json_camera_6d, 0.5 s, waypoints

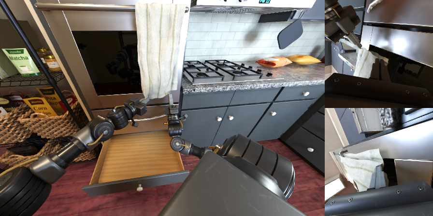R 49 -74 674, -11 -97 20, -10 21 97, 0. L -91 -49 620, 48 -46 75, -88 -28 39, 2. Camera 1209, 0 -81 -59
{"right": {"position": [0.049, -0.074, 0.674], "rotation": [0.989, -0.087, 0.117, -0.097, 0.210, 0.973], "gripper": 0.000}, "left": {"position": [-0.091, -0.049, 0.620], "rotation": [-0.028, 0.842, 0.538, -0.877, -0.279, 0.391], "gripper": 0.002}}

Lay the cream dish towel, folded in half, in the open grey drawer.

{"right": {"position": [0.054, -0.065, 0.651], "rotation": [0.989, -0.087, 0.117, -0.097, 0.210, 0.973], "gripper": 0.000}, "left": {"position": [-0.091, -0.049, 0.620], "rotation": [-0.028, 0.842, 0.539, -0.877, -0.279, 0.390], "gripper": 0.000}}
